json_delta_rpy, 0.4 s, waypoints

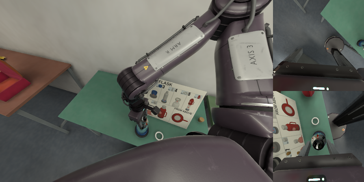R 284 -110 207, -18 -18 -97, -70 71 0, 56. L 339 475 469, 0 0 -100, 0 -100 0, 110. Base. Head -18 52. Camera 126 -21 679, 58 -19 -79, -31 -95 0

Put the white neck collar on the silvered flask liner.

{"right": {"position": {"x": 0.4, "y": -0.3, "z": 90.2}}, "left": {"position": {"x": -0.4, "y": -0.1, "z": 0.2}, "rotation": {"roll": 0.1, "pitch": -0.1, "yaw": 0.0}}, "head": {"pan": 0.1, "tilt": 0.0}}
